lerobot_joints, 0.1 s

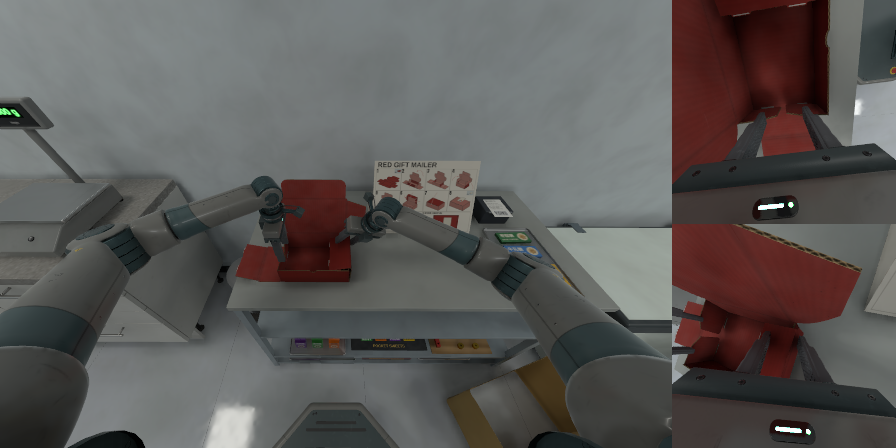R joints 54 28 -67 94 54 -63 54, 682 -35 79, 33 42 -85, 17 -91 -38, 51. L joints 65 34 -76 93 68 -90 -33, 631 189 89, 3 0 -100, -100 -2 -3, 68. Torso joints 790. Base. Head 0 45. Camera 134 -1 718, 71 0 -71, 0 -100 0
{"right_j1.pos": 53.8, "right_j2.pos": 28.0, "right_j3.pos": -67.4, "right_j4.pos": 94.4, "right_j5.pos": 54.4, "right_j6.pos": -63.4, "right_j7.pos": 53.6, "right_grip.pos": 40, "left_j1.pos": 65.2, "left_j2.pos": 34.1, "left_j3.pos": -76.0, "left_j4.pos": 93.4, "left_j5.pos": 68.4, "left_j6.pos": -89.7, "left_j7.pos": -32.5, "left_grip.pos": 53, "t1.pos": 790.5, "forward.pos": 0.0, "left.pos": 0.0, "turn_left.pos": 0.0, "pan.pos": 0.1, "tilt.pos": 45.0}

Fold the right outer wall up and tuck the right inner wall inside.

{"right_j1.pos": 54.1, "right_j2.pos": 22.1, "right_j3.pos": -75.0, "right_j4.pos": 99.0, "right_j5.pos": 27.1, "right_j6.pos": -77.3, "right_j7.pos": 70.4, "right_grip.pos": 39, "left_j1.pos": 64.4, "left_j2.pos": 33.7, "left_j3.pos": -76.4, "left_j4.pos": 92.0, "left_j5.pos": 68.5, "left_j6.pos": -89.1, "left_j7.pos": -33.3, "left_grip.pos": 39, "t1.pos": 789.4, "forward.pos": 0.0, "left.pos": -0.2, "turn_left.pos": 0.0, "pan.pos": 0.2, "tilt.pos": 45.0}
